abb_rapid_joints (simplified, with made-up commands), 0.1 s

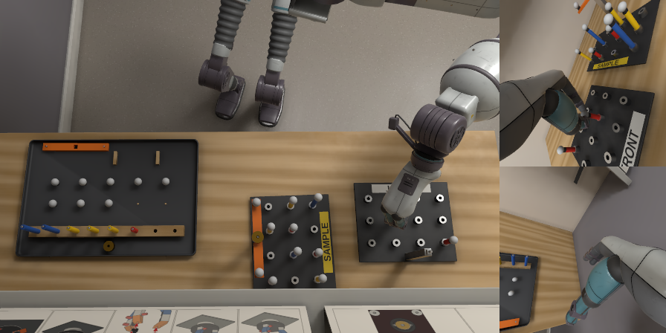R joints 120 64 -43 99 -112 103 -146, 735 -474 316, 0 0 -100, 98 -20 0, 119, tips 21 -14 152, 30 130 154, 6 130 155. L joints 135 102 -91 130 65 -60 8, 582 531 81, 19 35 -92, -94 34 -6, 4, tips 22 -40 153, 24 -74 155, 9 -56 79. Torso joints 281. Camera 854 236 1154, -26 -7 -96, -29 96 0
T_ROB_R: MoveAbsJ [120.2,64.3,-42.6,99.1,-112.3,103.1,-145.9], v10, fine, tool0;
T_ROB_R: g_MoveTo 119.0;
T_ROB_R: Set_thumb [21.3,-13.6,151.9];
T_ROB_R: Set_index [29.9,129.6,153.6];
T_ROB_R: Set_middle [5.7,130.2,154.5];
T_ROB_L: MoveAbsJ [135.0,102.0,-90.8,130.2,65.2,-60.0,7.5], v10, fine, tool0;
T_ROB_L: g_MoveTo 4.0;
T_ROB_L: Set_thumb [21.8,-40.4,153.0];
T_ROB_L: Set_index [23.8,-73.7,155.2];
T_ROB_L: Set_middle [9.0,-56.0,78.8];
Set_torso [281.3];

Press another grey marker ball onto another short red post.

T_ROB_L: MoveAbsJ [134.8,102.1,-91.0,130.2,65.0,-59.6,7.6], v20, fine, tool0;
T_ROB_L: g_MoveTo 5.0;
T_ROB_L: Set_thumb [22.1,-39.6,152.9];
T_ROB_L: Set_index [24.0,-74.2,155.0];
T_ROB_L: Set_middle [9.0,-56.0,78.7];
